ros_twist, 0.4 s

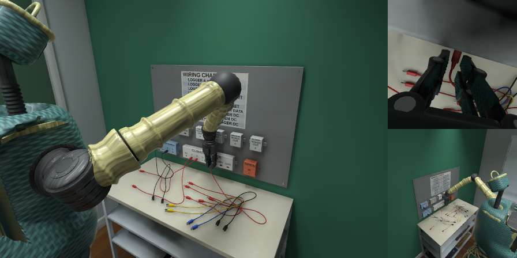R 847 -193 125, 11 0 -99, 0 -100 0, 21. Camera -180 -747 766, 79 52 -34, 54 -84 -2

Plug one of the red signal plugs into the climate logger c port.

twist: {linear: {x: -0.115, y: 0.001, z: 0.053}, angular: {x: 0.00, y: 0.00, z: 0.06}}
gripper: {position: 0.021}
